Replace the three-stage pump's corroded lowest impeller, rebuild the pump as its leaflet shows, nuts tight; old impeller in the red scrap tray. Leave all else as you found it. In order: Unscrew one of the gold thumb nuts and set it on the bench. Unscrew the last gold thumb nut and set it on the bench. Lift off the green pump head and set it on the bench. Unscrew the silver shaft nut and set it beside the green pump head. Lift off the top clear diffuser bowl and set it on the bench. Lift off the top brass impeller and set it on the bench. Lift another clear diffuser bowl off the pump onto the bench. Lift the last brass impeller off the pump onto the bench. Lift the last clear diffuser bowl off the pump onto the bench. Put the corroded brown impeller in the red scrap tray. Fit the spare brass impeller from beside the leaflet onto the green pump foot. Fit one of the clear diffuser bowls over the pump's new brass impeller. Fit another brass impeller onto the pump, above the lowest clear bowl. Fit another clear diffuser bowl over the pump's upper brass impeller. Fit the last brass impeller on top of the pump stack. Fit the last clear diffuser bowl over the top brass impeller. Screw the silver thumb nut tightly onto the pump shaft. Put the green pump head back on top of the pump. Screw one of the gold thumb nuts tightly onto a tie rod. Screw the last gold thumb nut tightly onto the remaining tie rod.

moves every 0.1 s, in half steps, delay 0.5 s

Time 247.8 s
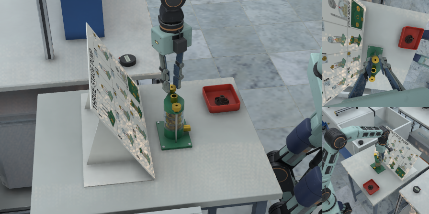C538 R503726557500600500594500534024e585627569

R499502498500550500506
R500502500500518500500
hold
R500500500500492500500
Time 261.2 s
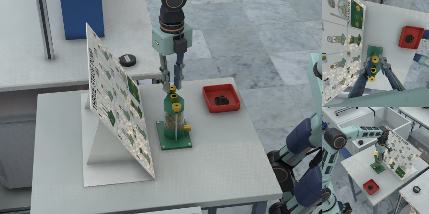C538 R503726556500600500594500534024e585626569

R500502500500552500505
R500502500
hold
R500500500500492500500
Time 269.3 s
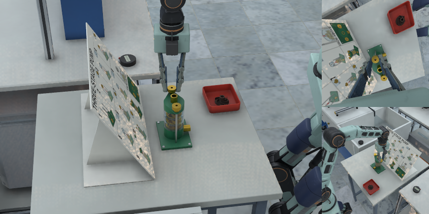C538 R503726557501600500600500491025e585627566

hold
R500500500500498500510
R500500500500498500508
R500498500500496500500
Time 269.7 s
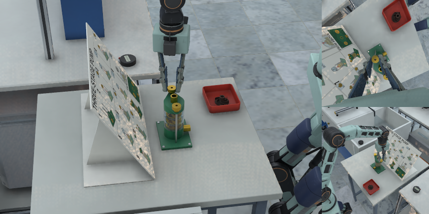C538 R503726556500600500599500486024e585627566

R499482498500484500500
R501464493498464501500
R505454476498436501500
R506456458500412500500
R507470443500400500500
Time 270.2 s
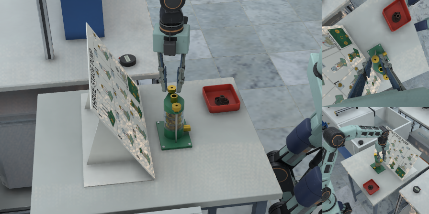C538 R503726556500600500599500487032e585627567

R508486436499398498500
R511506437499400498500
R509522442500404500500
R506540462500422500500
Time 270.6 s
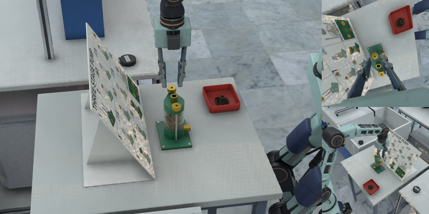C538 R504718553500600500597500523032e587625568

R503548485498446501500
R501540497497474499500
R500524500499492498482
R499510498
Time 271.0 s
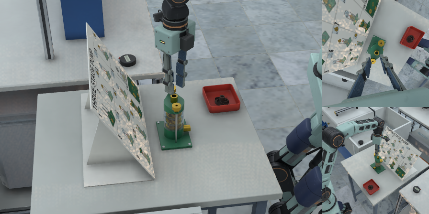C538 R506717539500600500554500584032e586627567

hold
R500500500
hold
hold
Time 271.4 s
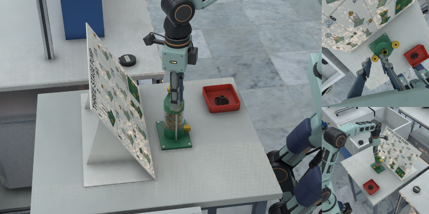C538 R506726536501600500522500597032e583628567

hold
hold
R500500500499522503500
R500500500499540503500
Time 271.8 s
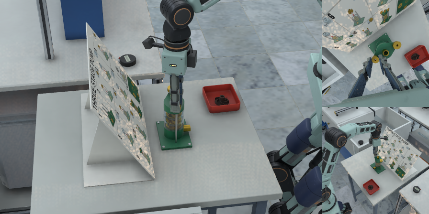C538 R506726536501600500522500598024e583628567

R500500500500546500500
R500500500500546500500
R500500500500536500500
R500500500500486500500
hold
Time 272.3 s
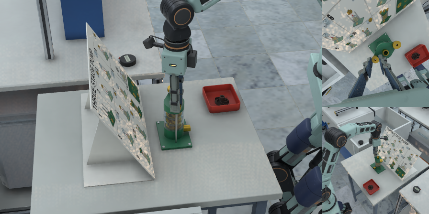C538 R506726536500600500532500595024e584628566

hold
hold
hold
R500500500500498500510
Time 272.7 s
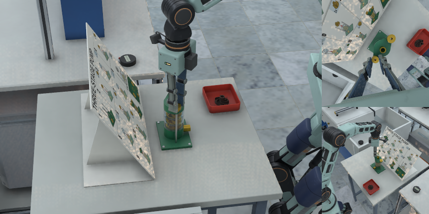C538 R506726536500600500553500585024e584628565

R500498500500498500508
R500484500
R500468500500500500508
R505446502
R512430505500500500519
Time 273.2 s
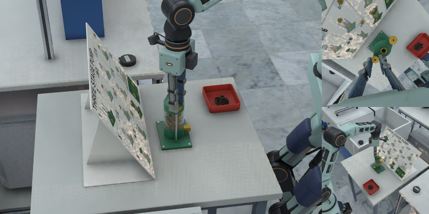C538 R506726536500600500545500589025e584628566

R524424510
R535426513502500499511
R545434516
R549442518500500500511
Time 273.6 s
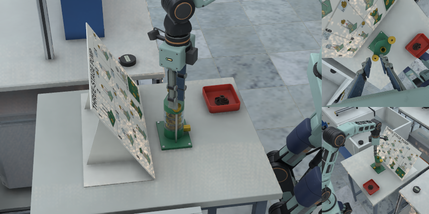C538 R506719536500600500545500589039e586627567

R545452519
R536462515
R523474508501500497500
R512484505
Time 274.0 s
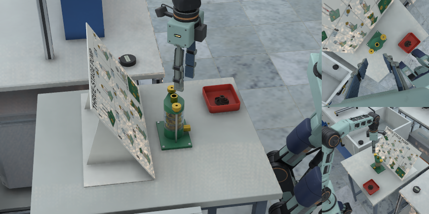C538 R514703539500600500545500589062e595621570

R506494503
R501498502502500499503
R500500500
hold
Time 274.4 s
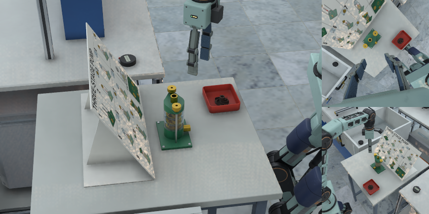C538 R522695542499600500545501589068e604617574

hold
hold
hold
hold
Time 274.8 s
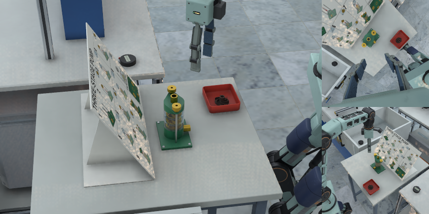C538 R522694542500600500545500589071e604617574

hold
hold
hold
hold
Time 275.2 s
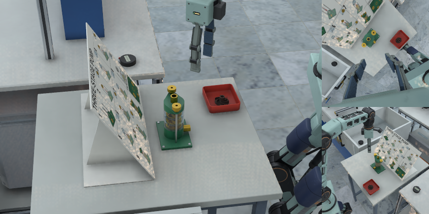C538 R522694542500600500545500589071e604617574

hold
hold
hold
hold
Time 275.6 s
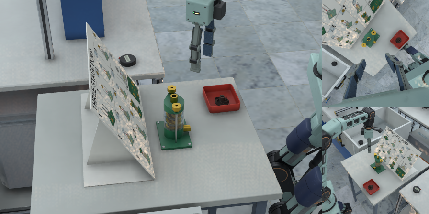C538 R522694542500600500545500589071e604617574

done
